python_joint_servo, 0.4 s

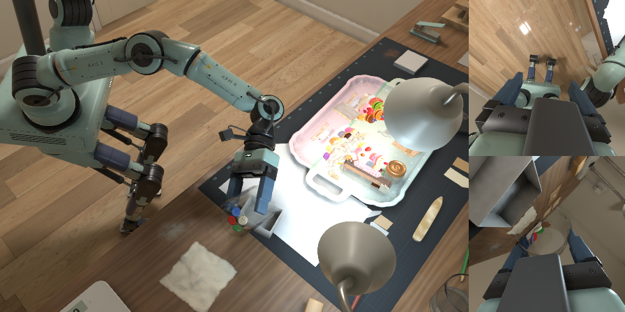R joints -12 57 -54 53 -45 72 -32, 440 -513 101, -24 -91 -34, 68 -41 61, 78. L joints -50 27 1 45 -24 114 40, 297 -18 366, 0 0 -100, 0 -100 0, 94. Torso joints 193. Camera 411 -936 798, 1 63 -78, 100 -2 0
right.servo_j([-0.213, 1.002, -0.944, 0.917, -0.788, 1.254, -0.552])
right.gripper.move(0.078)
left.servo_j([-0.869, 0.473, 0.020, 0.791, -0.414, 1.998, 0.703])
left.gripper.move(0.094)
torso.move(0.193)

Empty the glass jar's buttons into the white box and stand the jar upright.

right.servo_j([-0.181, 1.115, -0.975, 0.789, -0.838, 1.368, -0.626])
right.gripper.move(0.068)
left.servo_j([-0.869, 0.471, 0.020, 0.793, -0.414, 1.998, 0.704])
